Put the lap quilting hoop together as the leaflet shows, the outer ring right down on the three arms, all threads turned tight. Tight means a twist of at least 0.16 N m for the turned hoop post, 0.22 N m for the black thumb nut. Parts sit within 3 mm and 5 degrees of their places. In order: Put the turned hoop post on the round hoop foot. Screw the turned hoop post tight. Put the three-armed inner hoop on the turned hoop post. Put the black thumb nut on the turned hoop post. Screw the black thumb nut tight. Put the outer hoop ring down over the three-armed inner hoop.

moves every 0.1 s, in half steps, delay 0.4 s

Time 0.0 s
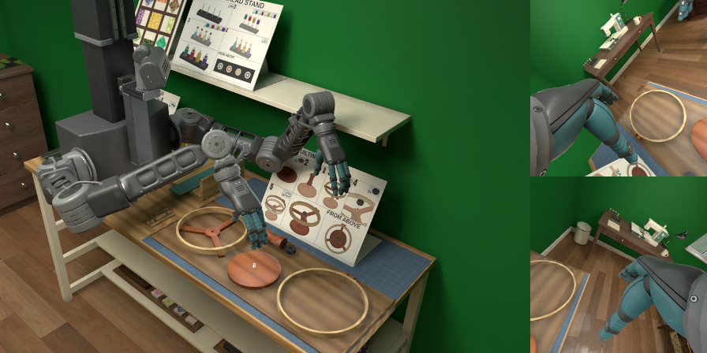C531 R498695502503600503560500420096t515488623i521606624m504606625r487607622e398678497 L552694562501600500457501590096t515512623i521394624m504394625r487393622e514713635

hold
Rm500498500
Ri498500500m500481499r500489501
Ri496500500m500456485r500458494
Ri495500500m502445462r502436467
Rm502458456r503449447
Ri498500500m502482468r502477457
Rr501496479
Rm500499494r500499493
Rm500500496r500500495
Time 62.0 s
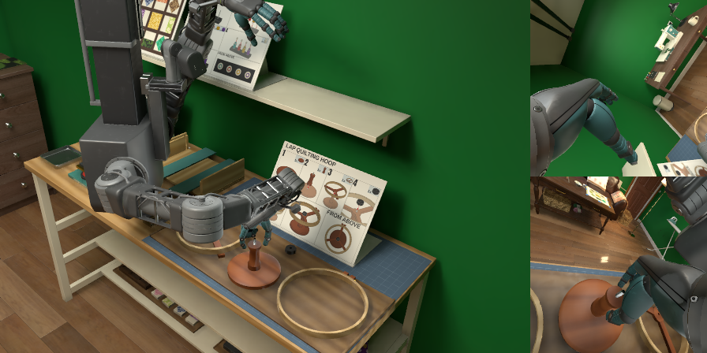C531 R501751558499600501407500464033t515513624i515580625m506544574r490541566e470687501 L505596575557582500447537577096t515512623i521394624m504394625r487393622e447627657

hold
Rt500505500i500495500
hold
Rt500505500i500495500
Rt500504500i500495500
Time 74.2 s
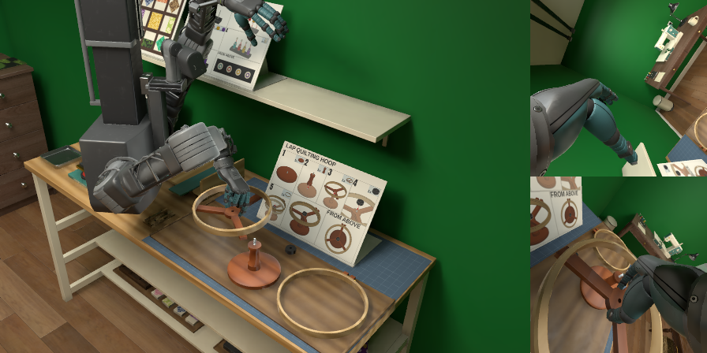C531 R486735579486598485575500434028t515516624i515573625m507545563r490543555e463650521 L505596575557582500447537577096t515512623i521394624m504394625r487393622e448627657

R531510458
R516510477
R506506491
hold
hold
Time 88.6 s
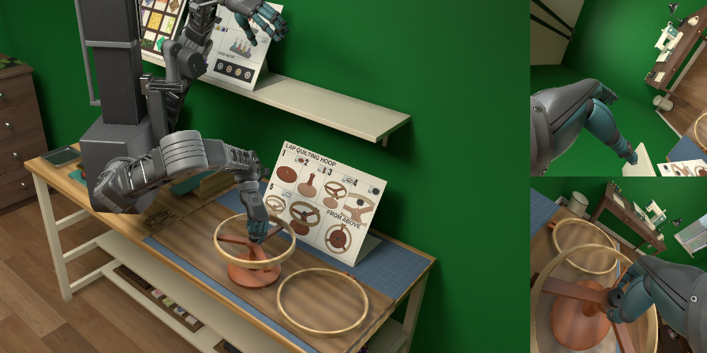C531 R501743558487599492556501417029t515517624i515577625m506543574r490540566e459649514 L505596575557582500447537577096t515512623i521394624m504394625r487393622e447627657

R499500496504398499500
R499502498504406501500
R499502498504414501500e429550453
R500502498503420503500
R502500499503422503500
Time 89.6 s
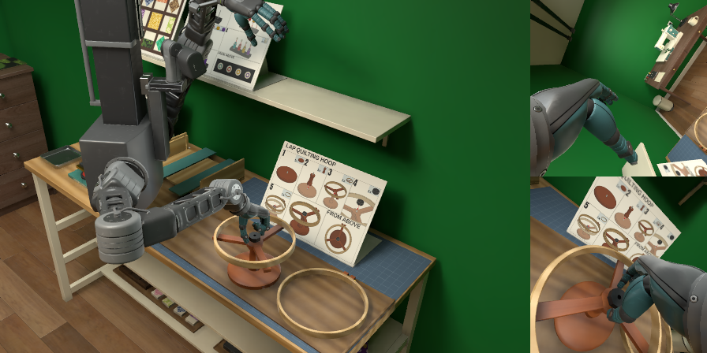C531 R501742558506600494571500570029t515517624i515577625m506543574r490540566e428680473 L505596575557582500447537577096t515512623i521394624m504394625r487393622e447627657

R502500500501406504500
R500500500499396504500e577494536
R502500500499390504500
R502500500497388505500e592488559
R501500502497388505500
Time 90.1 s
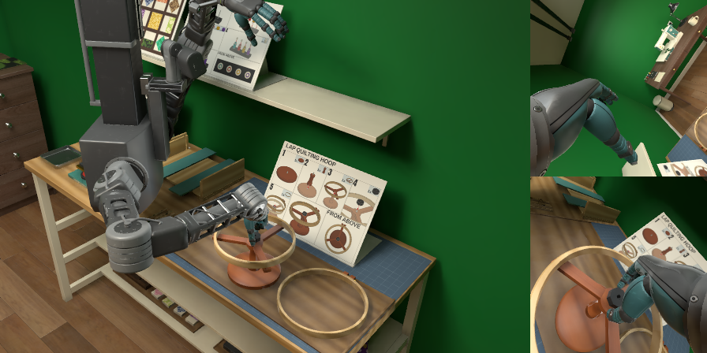C531 R501742558506600499507500600029t515517624i515577625m506543574r490540566e433686473 L505596575557582500447537577096t515512623i521394624m504394625r487393622e447627657

R502500500495388503500e583490571
R500502500495388503500
R500500500493398502500e558486564
R500500500496438501500
R500500498496476499500
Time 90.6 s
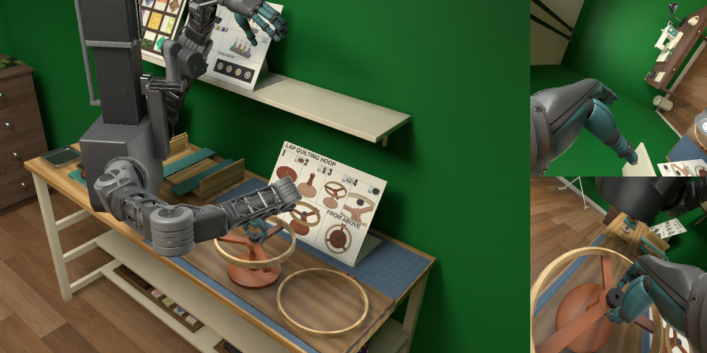C531 R501742558501600503420499561029t515517624i515577625m506543574r490540566e454685486 L505596575557582500447537577096t515512623i521394624m504394625r487393622e447627657

hold
hold
Rt500505500i500496500
hold
Ri500496500
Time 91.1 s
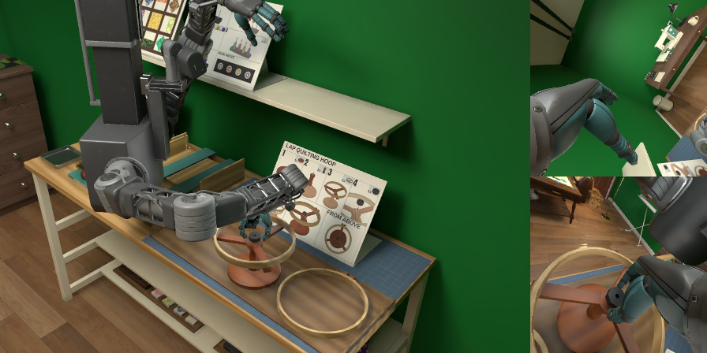C531 R501742558500600501400500506029t515517624i515577625m506543574r490540566e466683498 L505596575557582500447537577096t515512623i521394624m504394625r487393622e447627657

Rt500504500i500496500
Rt500504500i500496500
Rt500504500i500496500
Rt500499500i500496500
Rt500505499
Rt501513497i501489497m500500497r500500498
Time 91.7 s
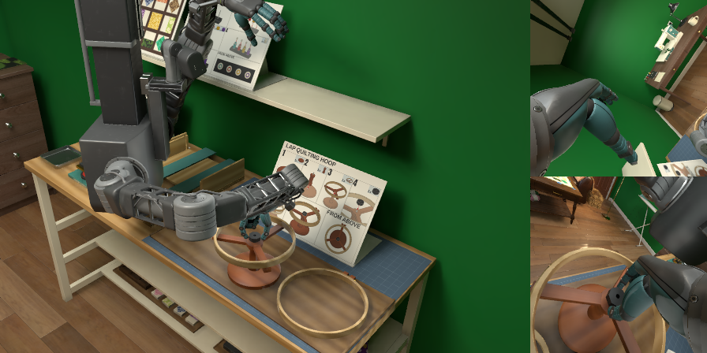C531 R501742558500600500400500506020t515522624i515572625m506543574r490540566e466683498 L505596575557582500447537577096t515512623i521394624m504394625r487393622e447627657

Rt502520495i502483495r500500497
R500500500500504500500t501520495i502482495m500500497
R500498500500518500500t501521495i502482495m500500497r500500497
R500500500500536500500m500500497r500500497
R500500500500566498500m500500497e470504465
R500502502500590498500t503520494m500500497r500500497
R500502502502602500500e437502441
R500502502502604500500i503481495m500500497r500501497
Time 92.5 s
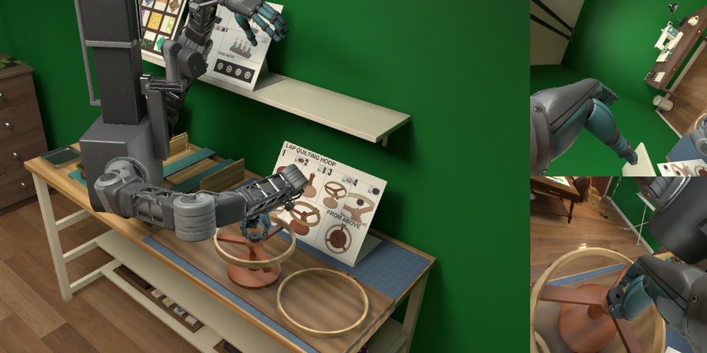C531 R501742558500600500401500512017t515525624i515569625m506543570r490540562e466683497 L505596575557582500447537577096t515512623i521394624m504394625r487393622e447627657

R500502500502604499500
R500502500502604499500e419506446
R500502500500604500500m500501498r500501499
R500502502500602500500
R500502502502596499500
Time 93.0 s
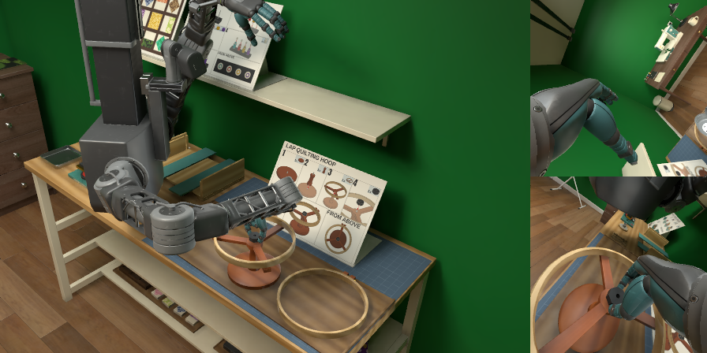C531 R501743558500600499437501578017t515525624i515569625m506544566r490541558e453684485 L505596575557582500447537577096t515512623i521394624m504394625r487393622e447627657

R500502500502588499500e445498480
R500502500500582500500
R500502502500580500500
R500502502500578498500e485508494
R500502502500580498500e502518499
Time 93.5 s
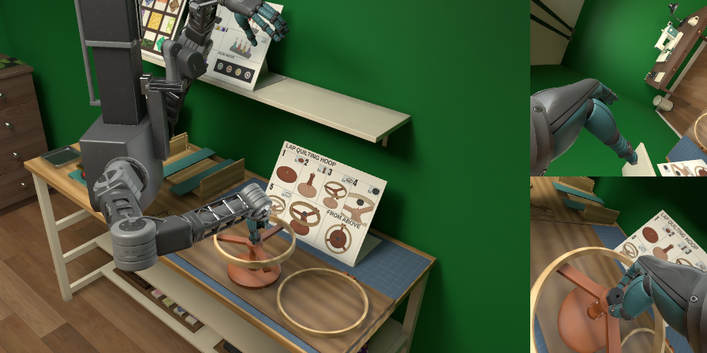C531 R501743558500600500524500597017t514524624i516568625m506545563r490542556e433686473 L505596575557582500447537577096t515512623i521394624m504394625r487393622e448627657

R500502500500584500500t505521495i501483495r500501499
R500502500500586500500
R500502502498590500500t507521494
R500502502498596500500
R501502502498600500500
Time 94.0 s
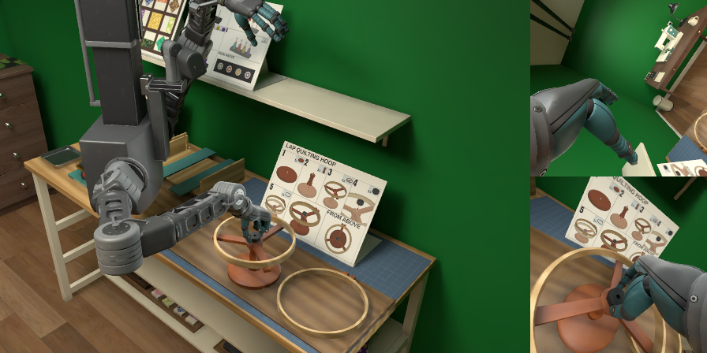C531 R501743558500600500582500557017t513524624i516568625m506545563r490542556e427687471 L505596575557582500447537577096t515512623i521394624m504394625r487393622e447627657

R501502502498604500500e601460567
R501500502498606500500
R501500502498606500500t504520495e590470583
R501500504498604500500e572448591
R501500502498604501500e554430594
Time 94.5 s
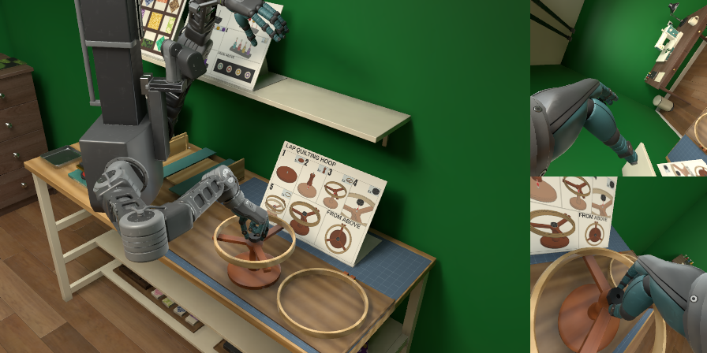C531 R501743558500600501598500478017t515525624i514569625m506545563r490543555e443681479 L505596575557582500447537577096t515512623i521394624m504394625r487393622e447627657

R502500500498606501500e539432590
R504500501498600501500e528446577
R504500501498580500500e517466556
R501500502500560502500e509470546
R501500502500550502500e492430570
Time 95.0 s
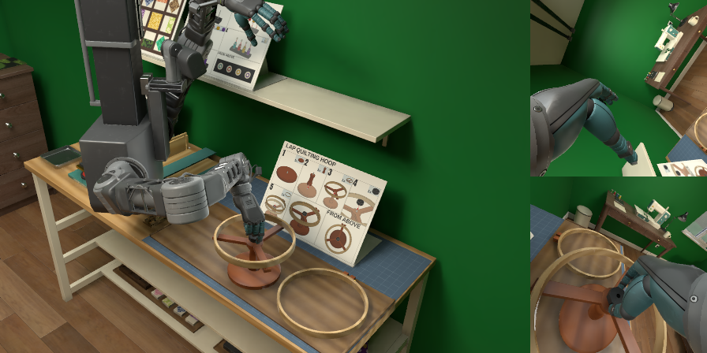C531 R501743558500600501539501408017t515525624i514569625m506545563r490543555e462669499 L505596575557582500447537577096t515512623i521394624m504394625r487393622e447627657

R502500500500546502500e480406596
R504500501500532500500e482434572
hold
Rt503519495i503481495
hold
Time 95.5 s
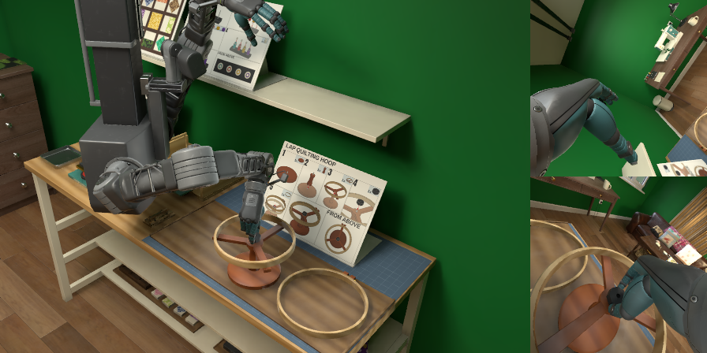C531 R501743558500600500473500404017t515525624i514570625m506545563r490543555e465655516 L505596575557582500447537577096t515512623i521394624m504394625r487393622e447627657

R502500500t502514496i502485496
R502498500500496502500t501505499i501495499
R502498500500494502500t500499500i500501500
R502498500500492500500t500497500i500503500
R502498500500490500500t500495500i500505500
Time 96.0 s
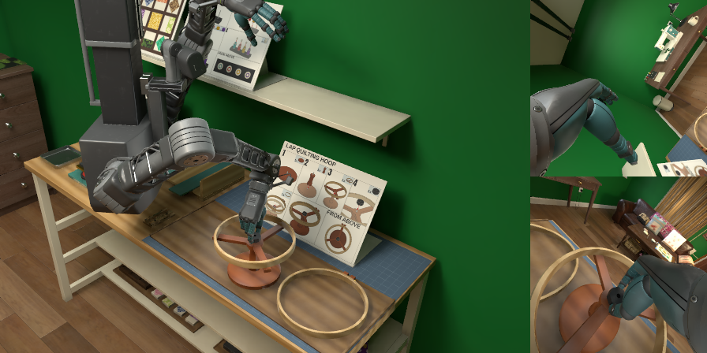C531 R501743558500600500459501409017t515526624i514570625m506545563r490543555e462647524 L505596575557582500447537577096t515512623i521394624m504394625r487393622e447627657

R500500500498478500500t501492500i501506500m500499505r500498504
R500500500498460501500t501494500i501504500m500500506r500497506
R500500500500430502500m500500506r500498508
R500500500500404502500t500499500m500500506e474496456
R496500501500392502500i500499500m500499505r500500504e477530412
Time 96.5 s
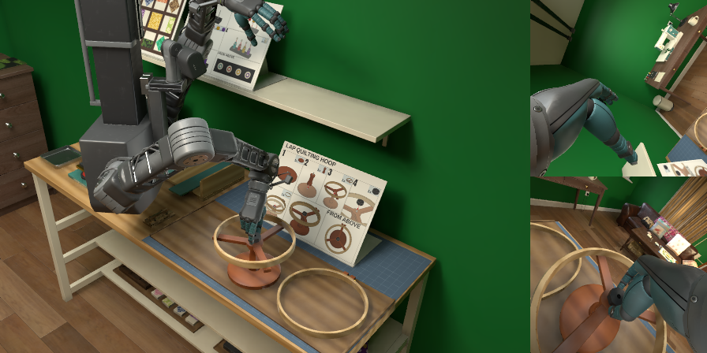C531 R501743558500600500466500406023t514521624i514574625m506544563r490543555e462647524 L505596575557582500447537577096t515512623i521394624m504394625r487393622e447627657

R498500501500390500500r500500503e477564381
R500500500500390498500m500500502e464576373
R500500500500390500500e446580373
R498500500500390500500e430590379
R500502498500390500500
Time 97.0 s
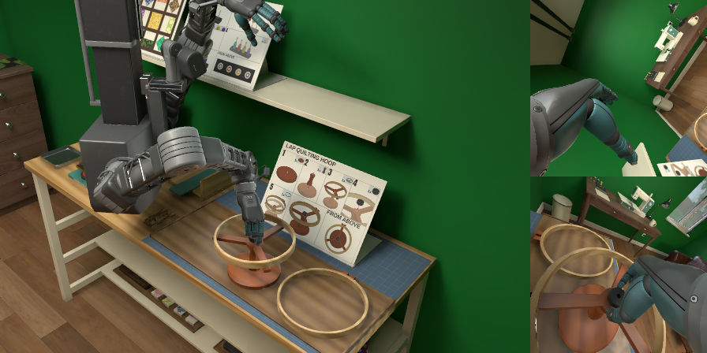C531 R501743558499600500540500408029t515516624i515577625m506543573r490540565e458648514 L505596575557582500447537577096t515512623i521394624m504394625r487393622e447627657

R500502498500394500500
R500502498500400500500
R500502500502408500500
R502500499501416502500
R502500499501422502500
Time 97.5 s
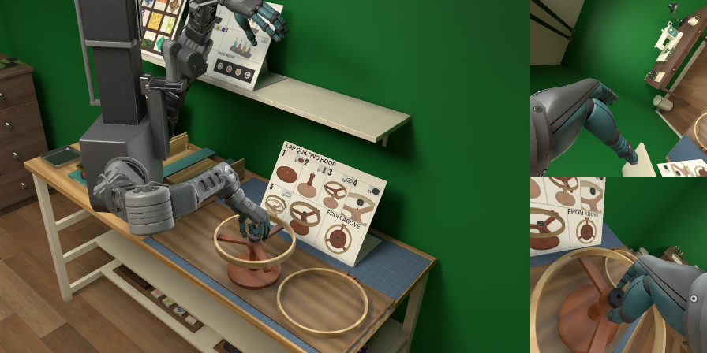C531 R501743558500600499599500485029t515516624i515577625m506543574r490540566e443669483 L505596575557582500447537577096t515512623i521394624m504394625r487393622e448627657

R502500500502424500500
R502500500502424500500e501534494
R502500500500422500500e515538498
R500502500500418502500e530538504
R500500500500412500500e543530511
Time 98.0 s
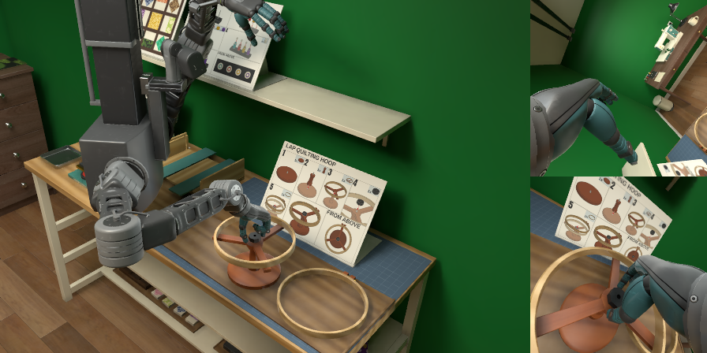C531 R501743558500600499581500559029t515516624i515577625m506543574r490540566e427682472 L505596575557582500447537577096t515512623i521394624m504394625r487393622e448627657

R500500500500406500500
R502500500500398500500
R502500500500390502500
R502500500500388502500
R500500500500388502500e586492559
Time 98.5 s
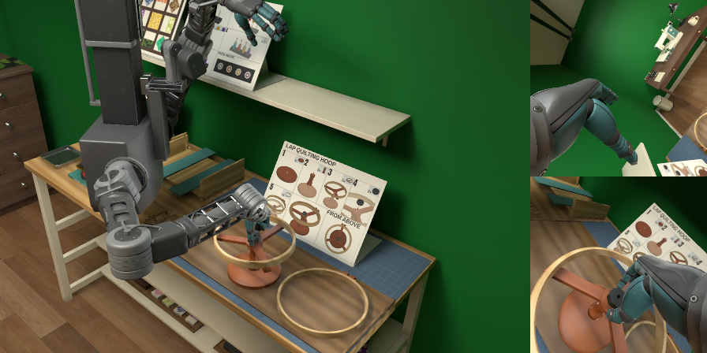C531 R501743558500600500519500598029t515516624i515577625m506543574r490540566e433690472 L505596575557582500447537577096t515512623i521394624m504394625r487393622e447627657

R500500500498388500500
R500500498498388500500e572480566
R500502498498388500500
R502500499496388499500e554476563
R502500500496388499500e542450562
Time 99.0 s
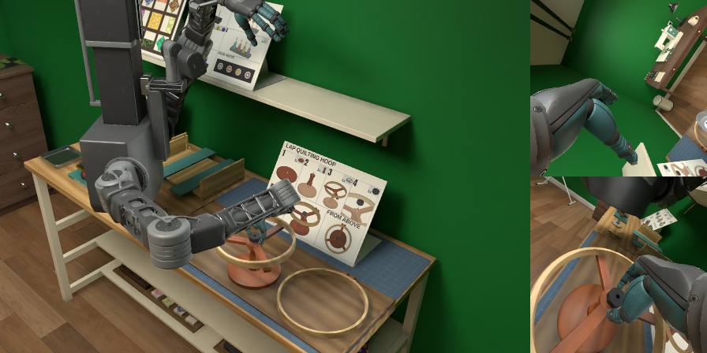C531 R501743558500600501429499570029t515516624i515577625m506543574r490540566e453691483 L505596575557582500447537577096t515512623i521394624m504394625r487393622e447627656

R500498498496408499500e525432554
R500500498496450499500
hold
R500500498
hold
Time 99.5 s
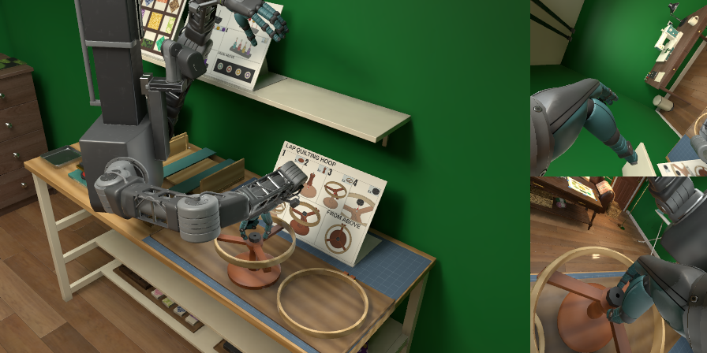C531 R501743558500600501402500478029t515516624i515577625m506543574r490540566e468685499 L505596575557582500447537577096t515512623i521394624m504394625r487393622e447627657

Rt500505500i500495500
hold
Rt500505500
Rt500504500i500496500
Rt500504500i500496500
Rt500504500i500501500
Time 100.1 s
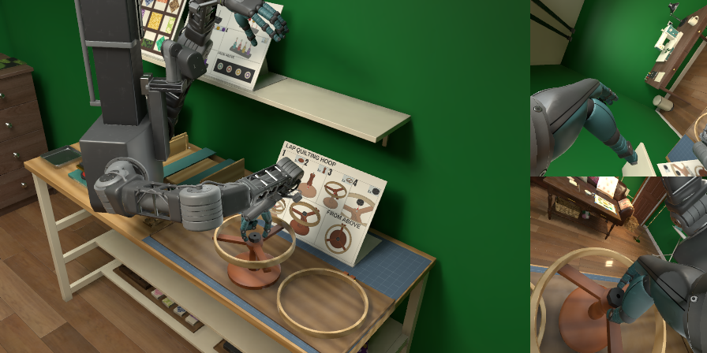C531 R501743558500600500406500465027t515517624i515576625m506543574r490540566e469680503 L505596575557582500447537577096t515512623i521394624m504394625r487393622e447627657

Rt500504500i500501500
Rt500503499i500495499
Rt500510498i501487498m500500498r500500498
Rt501517495i502480495m500500497r500500497
R500500500500508500500t502519495i503480495m500500497
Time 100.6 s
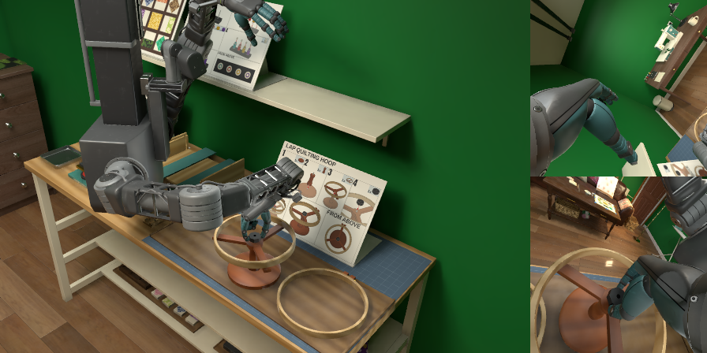C531 R501743558500600500406500466019t515524625i515573625m506544574r490540566e469680503 L505596575557582500447537577096t515512623i521394624m504394625r487393622e447627657

R500500500500522500500t502520494i503480494m500500497r500500497
R500500500500546500500m500500497r500500497e488500482
R500502500500578500500m500500497
R500502500500602498500m500500497r500500497e463508451
R500502500502610499500e449506442
R500502500502612499500m500500497r500501497
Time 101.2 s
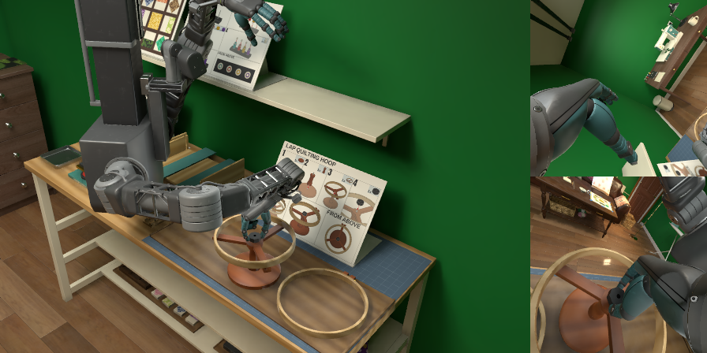C531 R501743558500600500404500472016t515525624i516570625m506544571r490541563e469680502 L505596575557582500447537577096t515512623i521394624m504394625r487393622e447627657

R500502502502612499500e430506435
R500502502500612498500m500500497r500501498
R500504502500612500500e414506439
R500504502502610499500
R500502500502606499500i502481495m500501499r500501499e416504456
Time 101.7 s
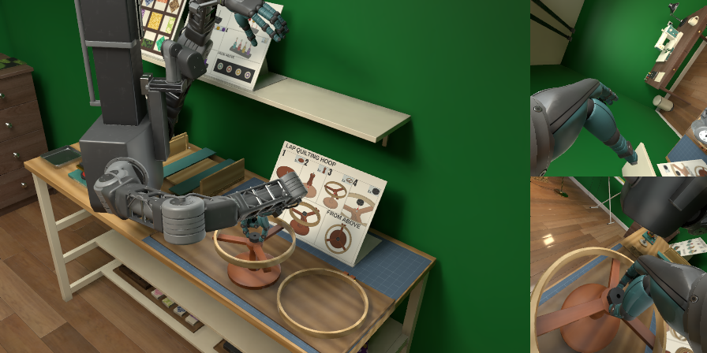C531 R501743558500600500417500555016t515525624i516570625m506544566r490541559e459682490 L505596575557582500447537577096t515512623i521394624m504394625r487393622e447627657

R500504500500600498500
R500504502500588498500
R500504502500580498500
R500504502500578500500
R500504502500576500500e483506494
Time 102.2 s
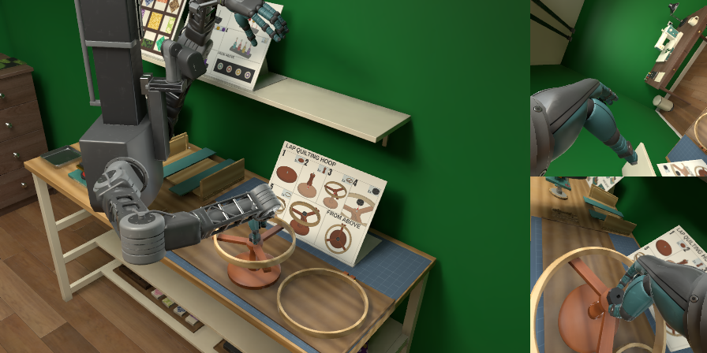C531 R501743558500600500502500600017t515525624i516569625m506544563r490542557e438683476 L505596575557582500447537577096t515512623i521394624m504394625r487393622e447627657

R500504500500574500500e495518495
R500504500498576500500e511520499
R500504500498584500500t504520495i502482495
R500502500499588498500
R500502500499596498500
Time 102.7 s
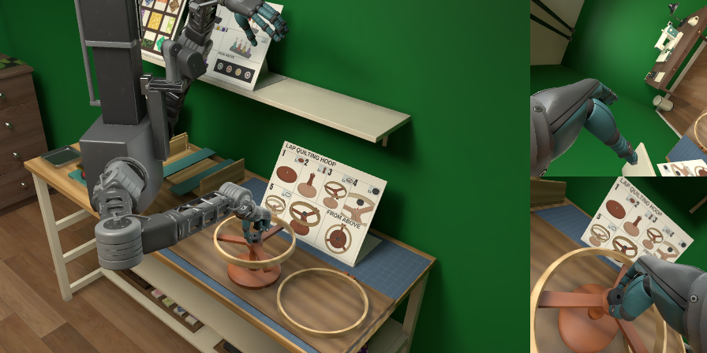C531 R501743558500600500569500572017t514524624i516568625m506545563r490543556e427684472 L505596575557582500447537577096t515512623i521394624m504394625r487393622e447627657

R500502500498602500500t504521495
R501502502498608500500e606452570
R501502502498612500500
R502502500498612500500e598466587
R500502502498612501500e582462591
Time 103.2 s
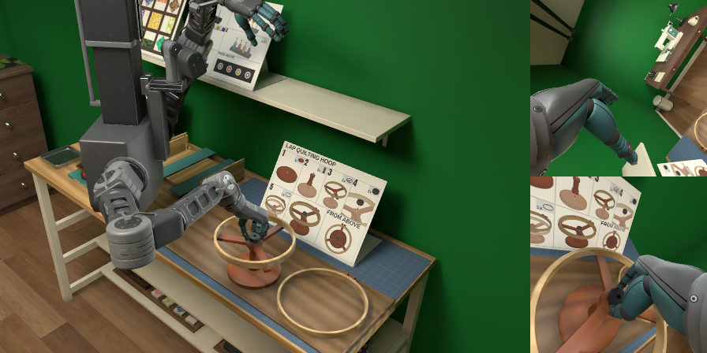C531 R501743558500600501600500505017t515525624i515569625m506545563r490543556e435683475 L505596575557582500447537577096t515512623i521394624m504394625r487393622e447627657

R500502502498612501500e564442599
R500502502496612501500e546436594
R500502500496600501500e532450578
R501502502498580501500e518464558
R500502502500568502500e502442565
